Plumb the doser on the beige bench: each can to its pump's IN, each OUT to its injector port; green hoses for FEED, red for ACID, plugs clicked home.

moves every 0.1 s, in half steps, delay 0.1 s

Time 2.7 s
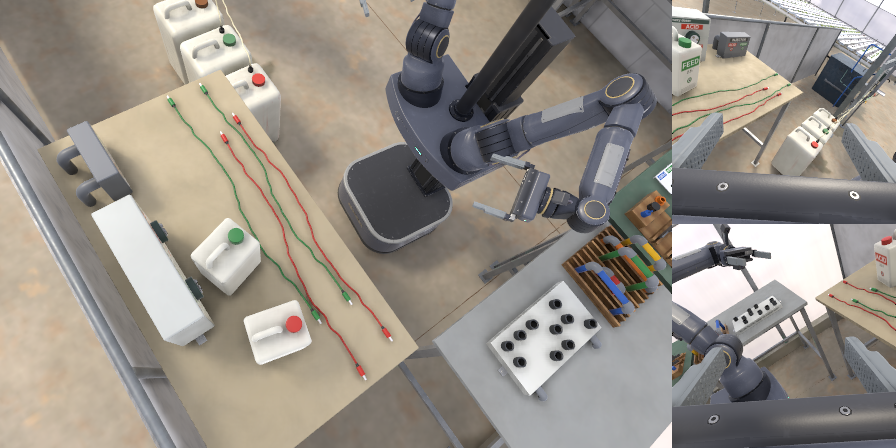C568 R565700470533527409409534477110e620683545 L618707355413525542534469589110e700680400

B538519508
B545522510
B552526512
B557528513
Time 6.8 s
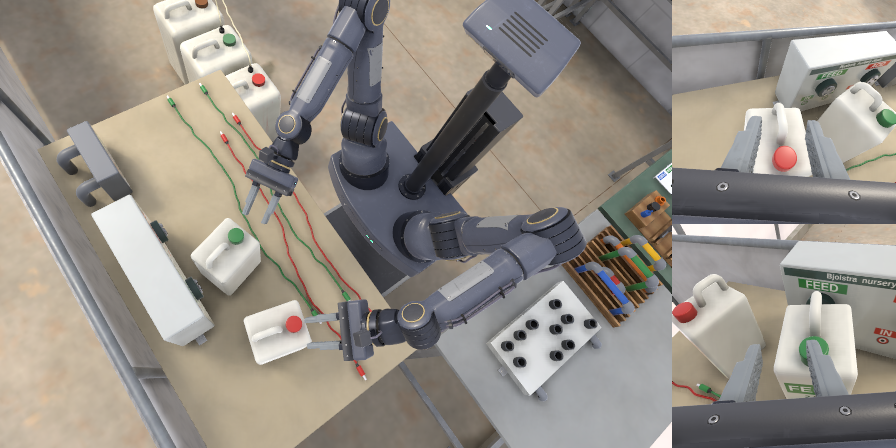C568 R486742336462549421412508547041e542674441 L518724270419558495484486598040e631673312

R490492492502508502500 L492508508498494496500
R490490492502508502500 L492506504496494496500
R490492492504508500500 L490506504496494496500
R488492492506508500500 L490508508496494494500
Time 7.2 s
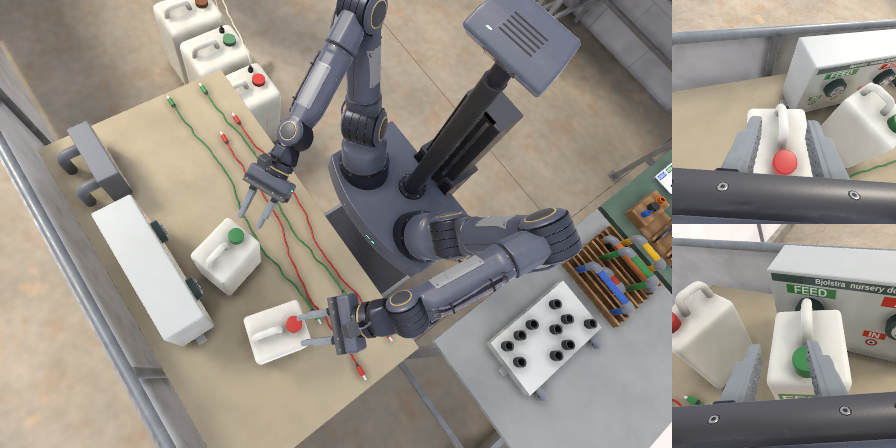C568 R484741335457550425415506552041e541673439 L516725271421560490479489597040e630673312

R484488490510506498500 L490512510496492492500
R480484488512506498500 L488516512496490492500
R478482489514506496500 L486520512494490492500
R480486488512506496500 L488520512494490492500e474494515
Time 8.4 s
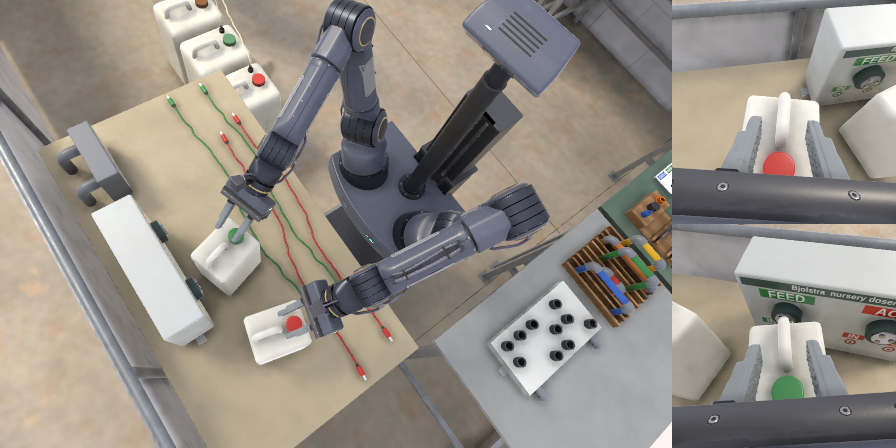C568 R471742327454565439420500560041e534673424 L507742275432568473464500593040e611670323

hold
hold
hold
hold
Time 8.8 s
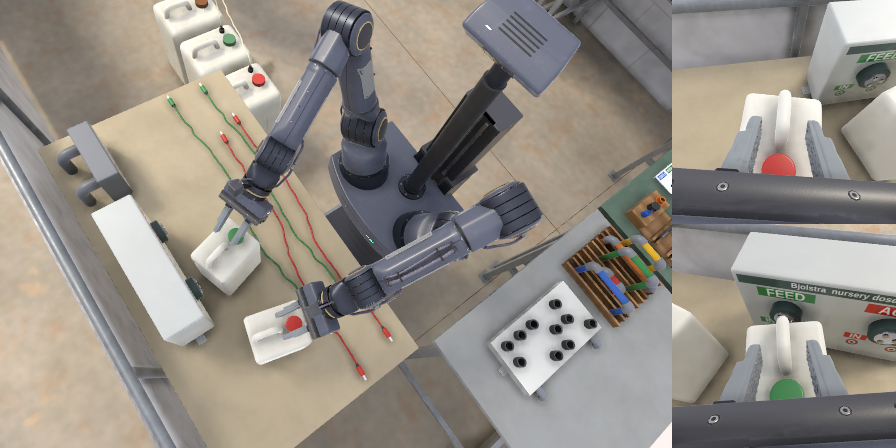C568 R471744326454564439420500560041e533673424 L507743275432568473464500593040e610670323

hold
R504498502 L502496502
hold
hold
R502498502
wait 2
R498508494 L496508498
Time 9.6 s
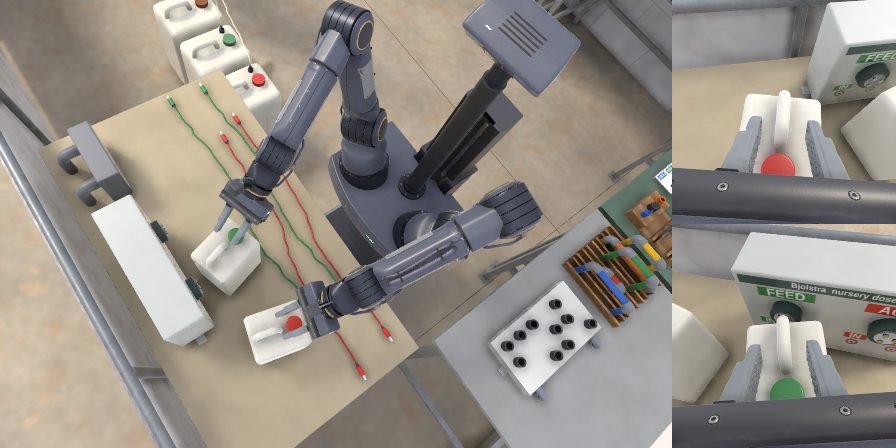C568 R471744326454564439420500560041e534673424 L507743275432568473464500593040e610670323

R494520486 L488522494500502500500e474504495
R487532478 L480534490e464508487
R483538476 L478540491500502500500e463510479
R485536478 L478538491500502502500e465512475
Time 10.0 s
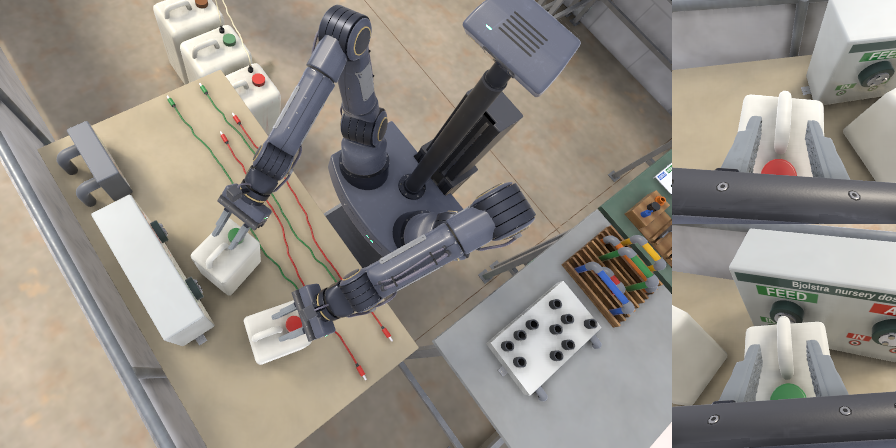C568 R469748323454564439420500561041e531674417 L503748274432569474464500593040e604672321

R488534480 L480534492500502502500
R490528484 L482530494
R490524486 L486526494
R494516492 L492518498
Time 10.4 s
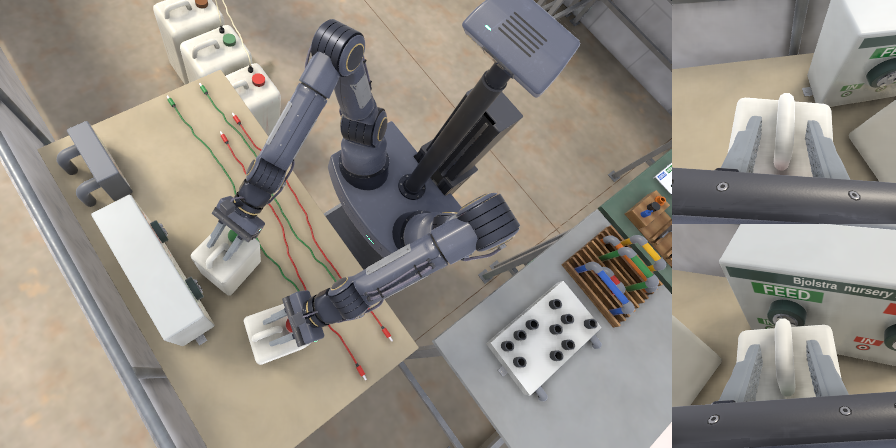C568 R466755319454564439420500560041e528675410 L499756272431568475465500594040e598674317

L498506500
hold
R502498502
R502500500500500500460 L502498502500500500460
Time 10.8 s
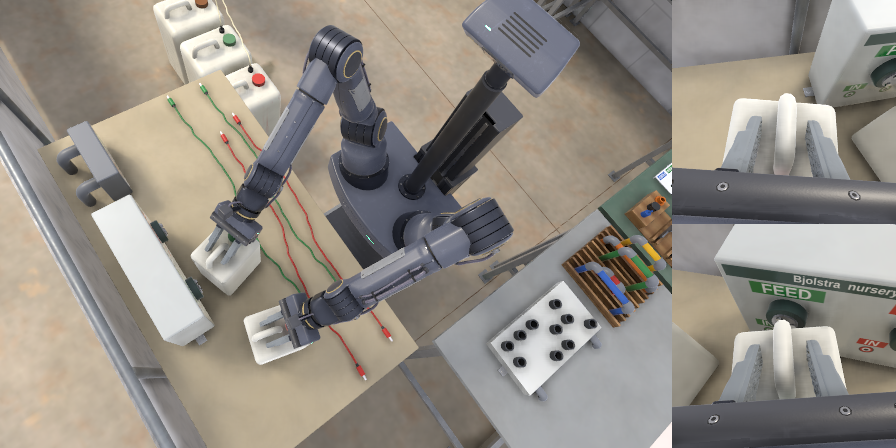C568 R465757318454564439420500560041e528676409 L498758272431568475465500594040e597674316

hold
R502498502
hold
hold
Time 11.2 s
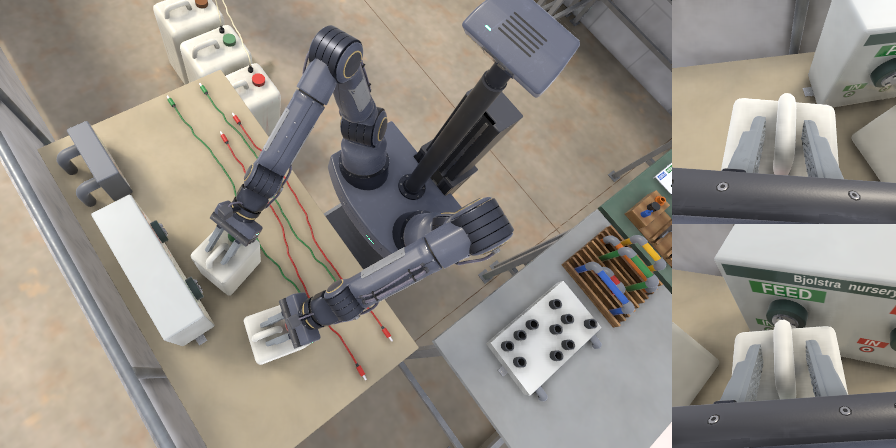C568 R465757318454564439420500560025e528676409 L498758272431568475465500594019e597674316

hold
hold
R508496496500500500500 L504498496
R516494488 L510494492
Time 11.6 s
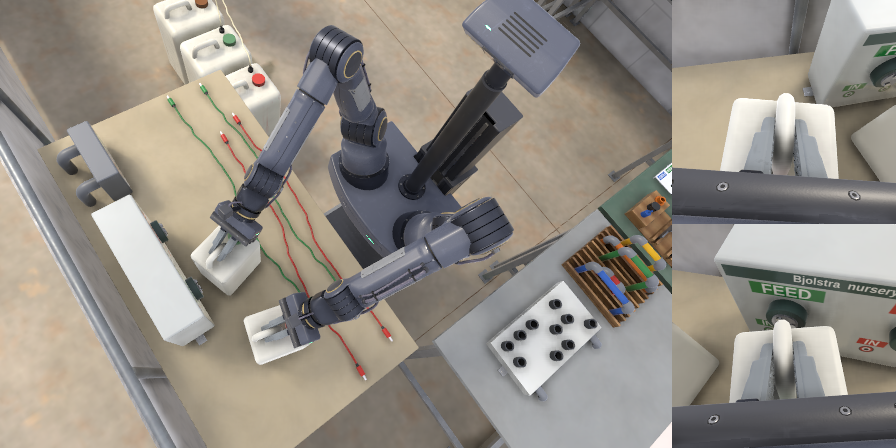C568 R465757318454564439421500561016e528676408 L498758272431568475465500594016e597674316

R527494473500502500500 L518494482
R541494459500506500500 L527494471500496500500
R551494451500506500500 L535492463498494500500
R553496449498506498500 L537494465498494500500
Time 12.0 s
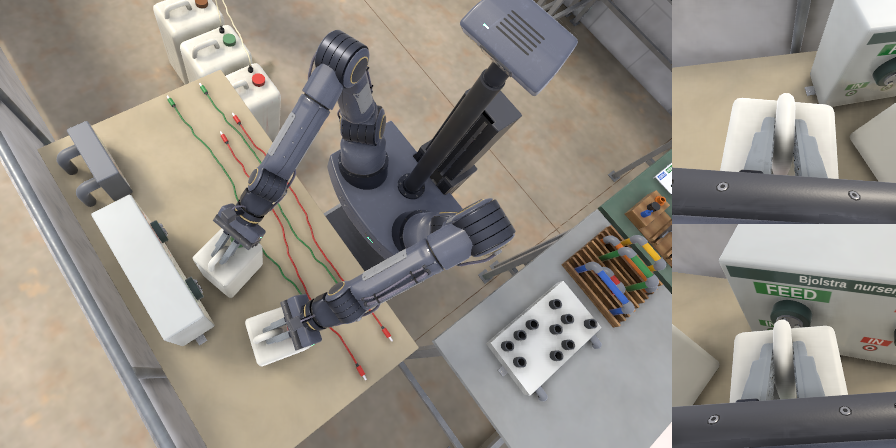C568 R469757314451564442423499564016e536674400 L500757269432568474464499593016e599674314

R547496451498508498500 L537494463498494500500
R541494449500510502500 L533492467500494502500
R542496437500510500500 L535492463500490502500
R538496435498512498500 L535492459500488502500
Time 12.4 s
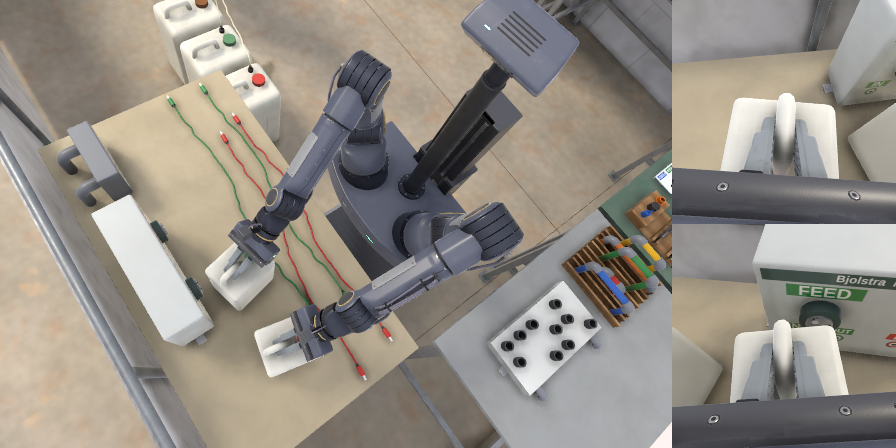C568 R476757304447564445427498568016e546676389 L507758263433569471461500592016e603674313

R534498429496512498500 L537492457500484500500
R532498429496514498500 L537494455498482500500
R536498427498514498500 L537494453498478500500
R534498427498514498500 L533494455498478500500
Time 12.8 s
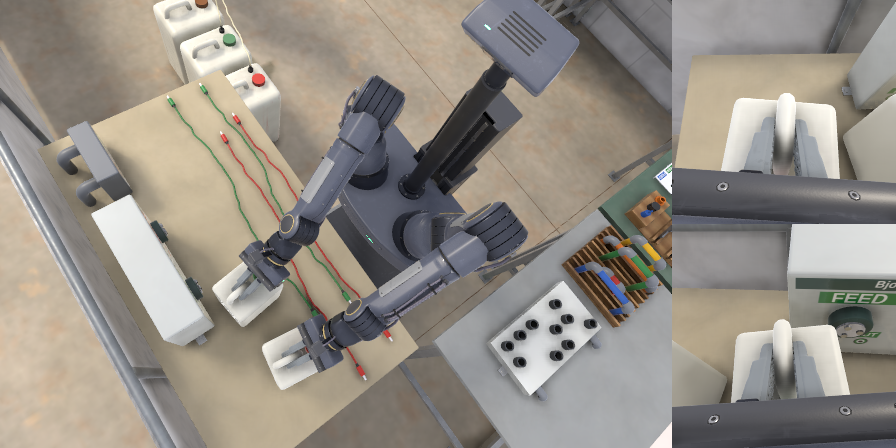C568 R481757292442565450434498575016e552680377 L513757254437569464450500587016e602674315

R530500435496510498500 L525494467500484502500
R527504447496506498500 L521496473
R519502470 L518500482498496500500
R512498486500500502500 L512500490
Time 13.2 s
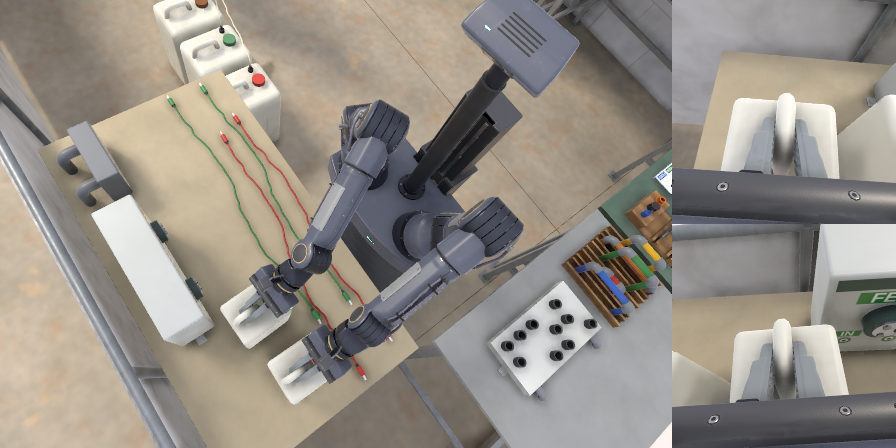C568 R486757281439565454439500580016e554685370 L517757248440568458443500582016e601674315

hold
hold
R506498496500500502518 L504498500502500502518
hold
hold
